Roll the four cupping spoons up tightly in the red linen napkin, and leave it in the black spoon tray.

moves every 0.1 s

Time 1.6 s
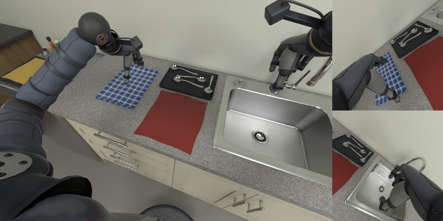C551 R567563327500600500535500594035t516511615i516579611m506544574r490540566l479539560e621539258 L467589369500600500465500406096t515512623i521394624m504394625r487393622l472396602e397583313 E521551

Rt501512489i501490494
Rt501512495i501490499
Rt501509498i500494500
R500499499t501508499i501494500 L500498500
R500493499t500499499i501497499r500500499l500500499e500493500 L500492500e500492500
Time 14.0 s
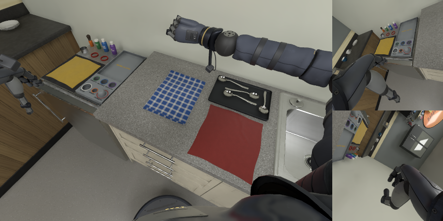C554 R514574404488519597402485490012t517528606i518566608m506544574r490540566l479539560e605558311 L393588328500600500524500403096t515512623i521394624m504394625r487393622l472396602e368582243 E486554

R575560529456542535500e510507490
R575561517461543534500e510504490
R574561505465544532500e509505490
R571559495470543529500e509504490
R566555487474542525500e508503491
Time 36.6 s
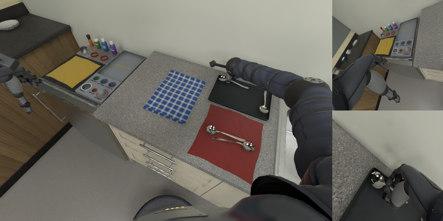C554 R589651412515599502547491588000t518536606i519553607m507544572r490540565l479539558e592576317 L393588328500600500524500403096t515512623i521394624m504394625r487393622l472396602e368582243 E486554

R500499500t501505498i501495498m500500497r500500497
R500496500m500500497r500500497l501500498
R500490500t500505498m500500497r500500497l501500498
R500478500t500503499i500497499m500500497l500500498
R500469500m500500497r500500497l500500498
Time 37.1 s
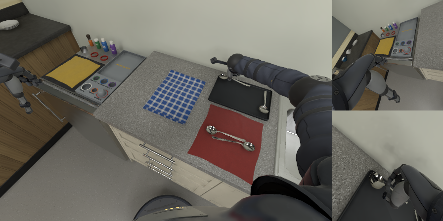C554 R589645412515599502547491588000t518537606i519552608m507544568r490540561l479540555e594574316 L393588328500600500524500403096t515512623i521394624m504394625r487393622l472396602e368582243 E486554

R500476500
Rt500505498i501495497m500500497r500501498l500501498
R500499500
hold
R499500499m500501498r500501498l500501498
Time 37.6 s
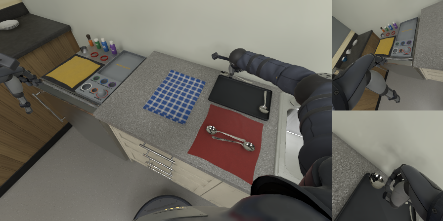C554 R589641412515599502547492588000t518538606i519552608m507544564r490541558l478541553e596571315 L393588328500600500524500403096t515512623i521394624m504394625r487393622l472396602e368582243 E486554

R497499491e507495497
R494498482
R489497468500499500500r499501499
R484496455500498500500
R481495447500498500500
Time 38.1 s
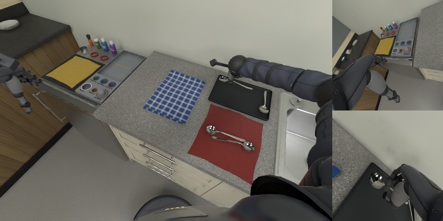C554 R583639396515599503545491589000t518538606i519552608m507545563r490542556l478541551e605568309 L393588328500600500524500403096t515512623i521394624m504394625r487393622l472396602e368582243 E486554

R479494443500498500500
R479495442499498500500
R479496443499498500500e518491481
R478499443499498501500
R478501443499498501500
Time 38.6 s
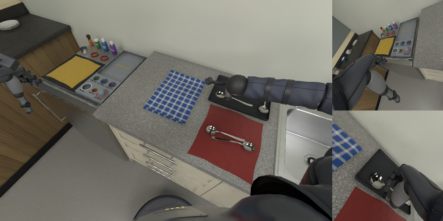C554 R572638366515599503542491590000t518538606i519552608m507545563r490542556l478541551e616565297 L393588328500600500524500403096t515512623i521394624m504394625r487393622l472396602e368582243 E486554

R479504442499498500500
R479505443499498500500
R479507443499498500500
R479509445499498500500
R482514452499498500500e496511502
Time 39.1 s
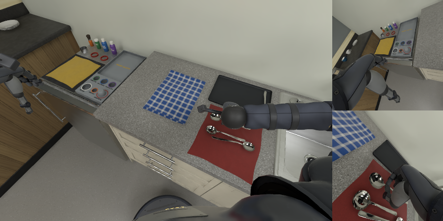C554 R561641336515599504538491592000t518538606i519552608m507545563r490542556l478541551e619568293 L393588328500600500524500403096t515512623i521394624m504394625r487393622l472396602e368582243 E486554

R486518462e494512505
R492518477
R496517489
R499512497
R499507499
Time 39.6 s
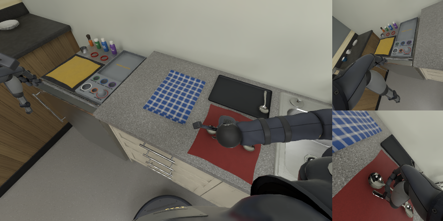C554 R558649327515599503538491592000t518538606i519552608m507545563r490542556l478541551e616573294 L393588328500600500524500403096t515512623i521394624m504394625r487393622l472396602e368582243 E486554

hold
hold
hold
hold
Rt501502499i501497498
Rt500499500i500499500
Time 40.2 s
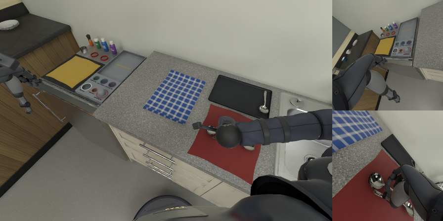C554 R558650327515599503538492592000t518537606i519552608m507545563r490542556l478541551e616574294 L393588328500600500524500403096t515512623i521394624m504394625r487393622l472396602e368582243 E486554

Rt500498500i500502500
Rt500497500i499503500
Rt500496500i499505500
Rt500492502i499511500m500499503r500499502l500499501
Rt500493501i499511500m500499506r501497503l501497503
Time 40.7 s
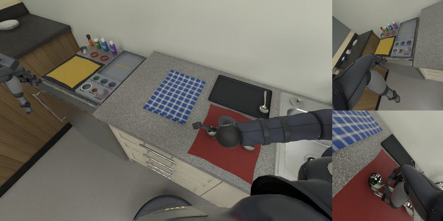C554 R558649327515599503538492592006t518531607i518560608m507544564r490541557l478541552e616573294 L393588328500600500524500403096t515512623i521394624m504394625r487393622l472396602e368582243 E486554

Rt500496500i499508500r500499506l501498505
Rm499500506r500500504
Rm499500506r500500503
R500498500r500500502l500500502
R500494500r500500502
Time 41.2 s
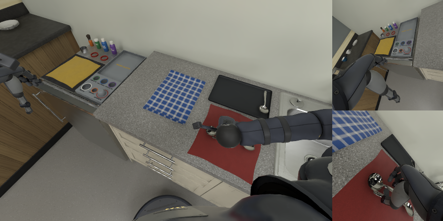C554 R558649327515599503538492592011t518529606i517566608m506543573r490540563l478539557e616573294 L393588328500600500524500403096t515512623i521394624m504394625r487393622l472396602e368582243 E486554

R505488503500498500500r500500502l500500502
R512482508500494500500r500500502
R521480514500488500500r500500502l501500502
R532482519500481500500
R539486523500475500500r500500501
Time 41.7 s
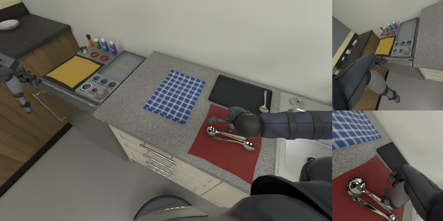C554 R569640334514599506517492598011t518529606i517566608m506543574r490540566l479539559e625562284 L393588328500600500524500403096t515512623i521394624m504394625r487393622l472396602e368582243 E486554

R543491526500470501500
R544494526500468501500
R543496526500468501500
R536496523501474501500
R523497515501483501500
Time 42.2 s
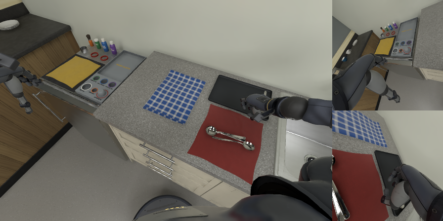C554 R589638347508599511466492594011t518529606i517566608m506543574r490540566l479539559e632547265 L393588328500600500524500403096t515512623i521394624m504394625r487393622l472396602e368582243 E486554

R513499509501490500500
R509500506501493500500
R509500505500494500500
R509501505500494500500
R509501505500493500500
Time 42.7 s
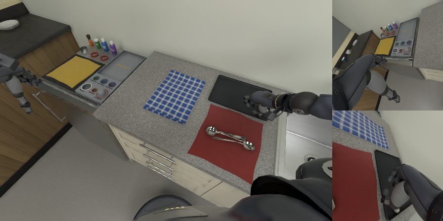C554 R594638350506599513454492588011t518529606i517566608m506543574r490540566l479539559e632546265 L393588328500600500524500403096t515512623i521394624m504394625r487393622l472396602e368582243 E486554

R509501505500493500500
R509501505500494499500e498496506
R509500506500494499500e498497507
R511501507500493499500e499501504
R513501508500491500500e500507502
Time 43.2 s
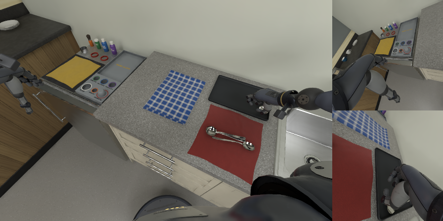C554 R600638354506599513443492582011t518529606i517566608m506543574r490540566l479539559e631544268 L393588328500600500524500403096t515512623i521394624m504394625r487393622l472396602e368581243 E486554

R513502508500490501500e499509504
R512501509501490501500e500508504
R512502508500490500500e499509505
R512501508500489500500e499510507
R516502509500488500500
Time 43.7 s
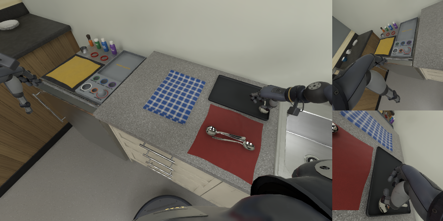C554 R607639358502599514429491570011t518529606i517566608m506543574r490540566l479539559e631549270 L393588328500600500524500403096t515512623i521394624m504394625r487393622l472396602e368582243 E486554

R524504515500484500500
R532506521500479499500
R532510521500480500500
R528515517500485500500
R518515510500491500500
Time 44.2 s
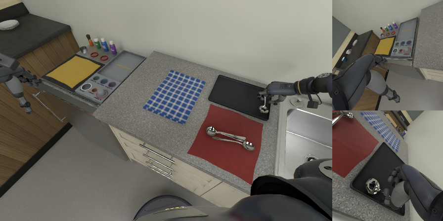C554 R621644367497599515411491544011t518529606i517566608m506543574r490540566l479539559e624565283 L393588328500600500524500403096t515512623i521394624m504394625r487393622l472396602e368582243 E486554

R508511504
R503506500
R501502499500500499500
hold
hold
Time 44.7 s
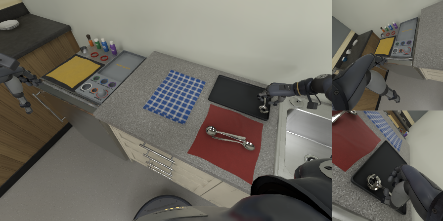C554 R622647368497599515410491543011t518529606i517566608m506543574r490540566l479539559e622569288 L393588328500600500524500403096t515512623i521394624m504394625r487393622l472396602e368582243 E486554

R501506500t500502500i500498500
R500511500t500505500i501495500
R499511500
R500508500i501495500
Ri500495500
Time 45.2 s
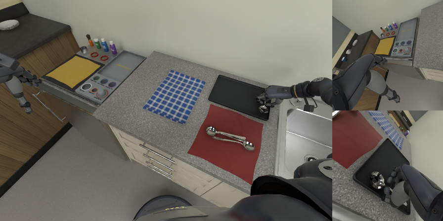C554 R622651368497599515410491543004t518533606i519560608m506543574r490540566l479539559e620572289 L393588328500600500524500403096t515512623i521394624m504394625r487393622l472396602e368582243 E486554

Rt500501500i500495500
Rt500502500i500495500
Rt500503500i501495500
Rt500503500i501494500m500500501
Rt500503500i501495499
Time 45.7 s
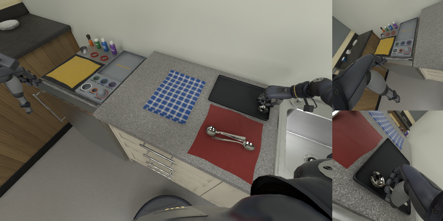C554 R622651368497599515410491543000t518536607i519553609m506543574r490540566l479539559e620572289 L393588328500600500524500403096t515512623i521394624m504394625r487393622l472396602e368582243 E486554

Rt500499499i500499499
Rt500502498i500497498m500500499r500500499l500500499
Rt501505496i501495496m500500497r500500497l500500497
Rt501505497l501500497
R500496500t501505498i501495497m500500497r500500497
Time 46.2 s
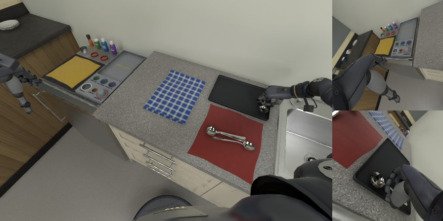C554 R622651368497599515410491543000t518537605i520552607m506543572r490540563l479539557e620572289 L393588328500600500524500403096t515512623i521394624m504394625r487393622l472396602e368582243 E486554

R500491500i500496499m500500497r500500497l501501497
R500478500t500503500i500498500m500500497
R500469500i500498499m500500497r500501497
R501476500
R500491499t501504499i501496498m500501498l500501499
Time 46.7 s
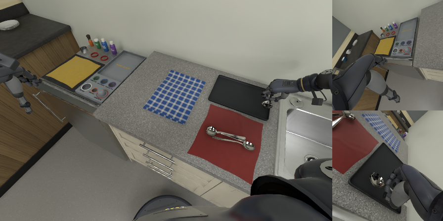C554 R622641368497599515410491543000t518538606i519552608m506544567r490541560l479540554e623566286 L393588328500600500524500403096t515512623i521394624m504394625r487393622l472396602e368582243 E486554

hold
hold
R500500500
hold
R497499496500498500500
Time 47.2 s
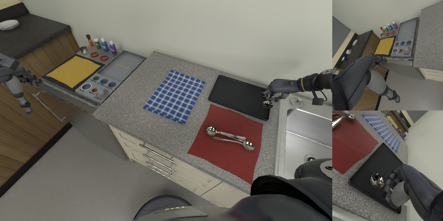C554 R622641368497599515410491543000t518538606i520552608m506545566r490541559l479541553e623566285 L393588328500600500524500403096t515512623i521394624m504394625r487393622l472396602e368582243 E486554

R492498491500494500500
R485497483500488500500
R477496473500480500500
R472495467500474500500
R471495465500470500500
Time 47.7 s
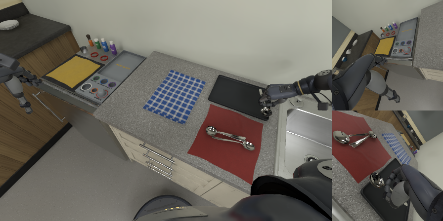C554 R611639356493599513401492511000t518538606i520552608m506545566r490541559l479541553e626561281 L393588328500600500524500403096t515512623i521394624m504394625r487393622l472396602e368582243 E486554

R470495466500468500500
R470495466499467500500
R470497466499466500500
R471499466499467501500
R470502466499467501500
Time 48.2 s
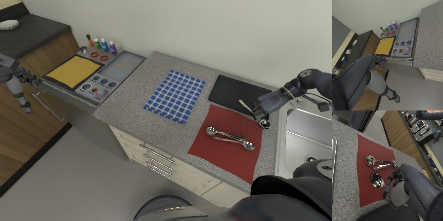C554 R595638337487599507412491452000t518538606i520552608m506545566r490541559l479541553e627559279 L393588328500600500524500403096t515512623i521394624m504394625r487393622l472396602e368582243 E486554

R470504466499467500500
R469505466500467500500
R469506465500468500500
R471510467499472500500e496506508
R475515471499477500500
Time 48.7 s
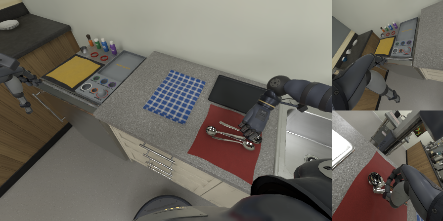C554 R579642319486599499452492413000t518538606i520552608m506545566r490541559l479541553e627561281 L393588328500600500524500403096t515512623i521394624m504394625r487393622l472396602e368582243 E486554

R481517479500484500500
R489519487499492500500
R495515494499497501500
R499510498
R500505500
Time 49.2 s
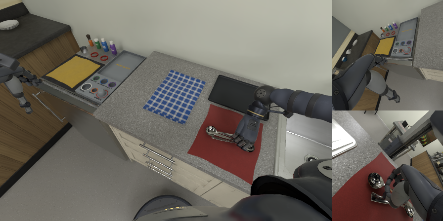C554 R575649314485599496463491408000t518538606i520552608m506545566r490541559l479541553e625565283 L393588328500600500524500403096t515512623i521394624m504394625r487393622l472396602e368582243 E486554

hold
hold
hold
R500500500
hold
